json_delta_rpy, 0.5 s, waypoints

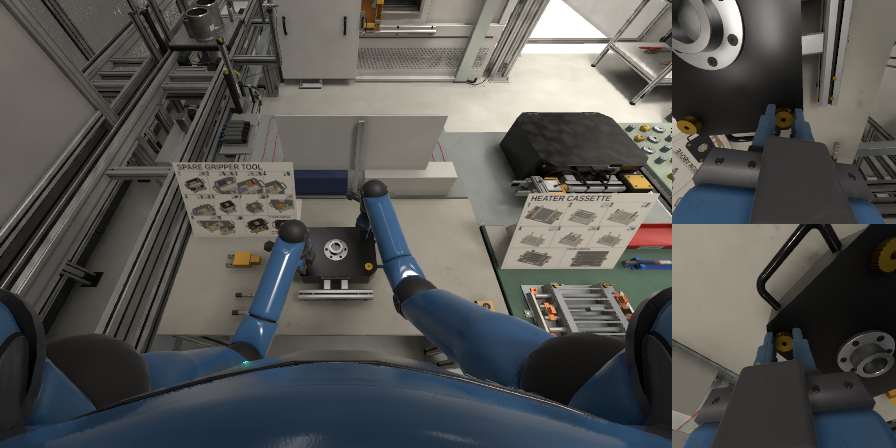R 568 -111 105, 0 0 -100, -83 56 0, 26. L 432 109 104, 0 0 -100, -96 29 0, 25. Base. Head 0 58. Camera 100 -1 906, 53 0 -85, 0 -100 0

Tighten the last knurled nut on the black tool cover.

{"right": {"position": {"x": 0.1, "y": 0.1, "z": 0.4}, "rotation": {"roll": 0.0, "pitch": 0.1, "yaw": -28.8}, "grip": 0.13}, "left": {"position": {"x": -0.1, "y": 0.7, "z": 0.7}, "rotation": {"roll": 0.0, "pitch": -0.1, "yaw": -39.7}, "grip": 0.13}, "base": {"forward": -0.1, "left": -0.1, "turn_left": 0.0}, "head": {"pan": 0.1, "tilt": 0.1}}
